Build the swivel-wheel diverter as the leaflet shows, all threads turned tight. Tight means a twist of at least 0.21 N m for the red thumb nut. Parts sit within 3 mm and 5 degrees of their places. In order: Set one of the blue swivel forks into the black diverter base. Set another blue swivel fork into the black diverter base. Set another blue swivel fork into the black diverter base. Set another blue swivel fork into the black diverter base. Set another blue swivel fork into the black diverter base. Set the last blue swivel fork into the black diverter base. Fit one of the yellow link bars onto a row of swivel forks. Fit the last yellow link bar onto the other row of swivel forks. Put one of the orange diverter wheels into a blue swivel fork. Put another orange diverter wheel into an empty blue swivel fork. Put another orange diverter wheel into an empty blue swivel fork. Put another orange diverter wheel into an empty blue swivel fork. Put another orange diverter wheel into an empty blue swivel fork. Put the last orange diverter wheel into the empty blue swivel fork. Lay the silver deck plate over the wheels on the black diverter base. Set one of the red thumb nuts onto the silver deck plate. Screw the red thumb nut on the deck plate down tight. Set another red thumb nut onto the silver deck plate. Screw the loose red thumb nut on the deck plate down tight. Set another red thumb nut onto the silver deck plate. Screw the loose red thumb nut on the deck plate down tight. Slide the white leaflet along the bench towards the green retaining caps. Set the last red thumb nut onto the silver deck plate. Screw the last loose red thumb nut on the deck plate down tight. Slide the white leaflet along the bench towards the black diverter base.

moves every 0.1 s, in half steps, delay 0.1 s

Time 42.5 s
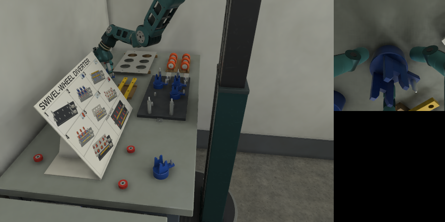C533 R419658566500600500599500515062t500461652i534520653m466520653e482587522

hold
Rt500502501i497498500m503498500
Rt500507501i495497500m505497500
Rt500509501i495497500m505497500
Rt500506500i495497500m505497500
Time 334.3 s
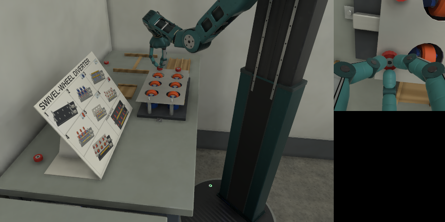C533 R492634555499600499460499408011t500487653i513507654m488507654e530583493

R500500502502392500500
R500504502502398500500
R502516500502436500500
R502526500500484500500
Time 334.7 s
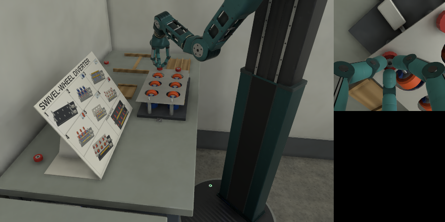C533 R492635555500600500532501405009t500487652i512507653m489506653e539589489

R502524498498540500500i499500500
R502524498498584498500
R500524500498606498500
R500524500498612498500
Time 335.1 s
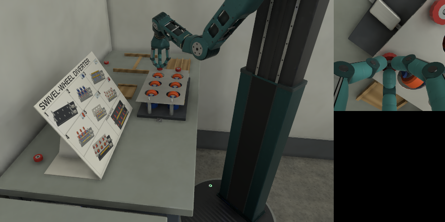C533 R492635555499600501499501400008t500487652i511506652m489506652e537588489

R498522500498612498500m499501501
R498522500498612498500
R498522502500612498500
R498520502499606496500i501500502
